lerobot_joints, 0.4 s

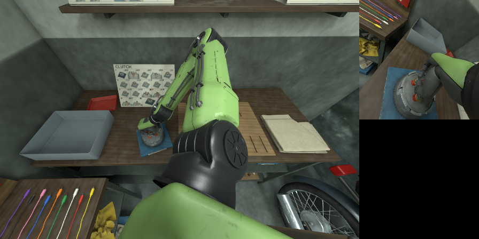R joints -51 106 126 -26 94, 381 -315 97, 0 0 -100, 96 28 0, 0, tips 17 34 107, 19 55 108, 6 44 64, -10 42 56. Torso joints 781. Base. Head -66 52. Camera 80 -69 679, 25 -56 -79, -91 -41 0
{"j1.pos": -51.5, "j2.pos": 106.5, "j3.pos": 125.9, "j4.pos": -25.6, "j5.pos": 93.5, "grip.pos": 0, "thumb_x.pos": 16.9, "thumb_y.pos": 34.3, "thumb_z.pos": 106.6, "index_x.pos": 18.6, "index_y.pos": 54.8, "index_z.pos": 108.2, "middle_x.pos": 6.4, "middle_y.pos": 43.7, "middle_z.pos": 63.8, "ring_x.pos": -9.9, "ring_y.pos": 42.0, "ring_z.pos": 56.5, "t1.pos": 781.2, "forward.pos": 0.0, "left.pos": 0.0, "turn_left.pos": 0.0, "pan.pos": -66.0, "tilt.pos": 52.1}

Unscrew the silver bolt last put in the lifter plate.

{"j1.pos": -50.4, "j2.pos": 104.3, "j3.pos": 125.2, "j4.pos": -21.7, "j5.pos": 80.5, "grip.pos": 0, "thumb_x.pos": 17.0, "thumb_y.pos": 34.8, "thumb_z.pos": 106.1, "index_x.pos": 18.7, "index_y.pos": 54.3, "index_z.pos": 107.7, "middle_x.pos": 6.3, "middle_y.pos": 44.2, "middle_z.pos": 63.4, "ring_x.pos": -9.9, "ring_y.pos": 42.2, "ring_z.pos": 56.2, "t1.pos": 781.2, "forward.pos": 0.0, "left.pos": 0.0, "turn_left.pos": 0.0, "pan.pos": -66.0, "tilt.pos": 52.1}
